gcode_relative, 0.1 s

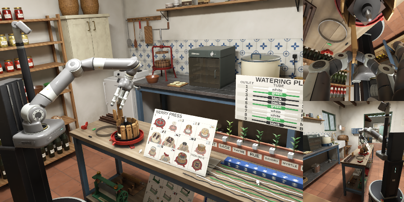R 507 313 281, -44 -10 -89, 17 -98 3, 2, tips 0 -12 175, 30 94 177, 0 13 177, -30 95 176. Base. Camera 1147 -1282 799, -24 92 -30, 97 23 -8

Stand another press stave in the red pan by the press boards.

G91 G1 X2.0 Y-25.0 Z-4.5 A0.2 B-0.1 C-8.3 S0.0
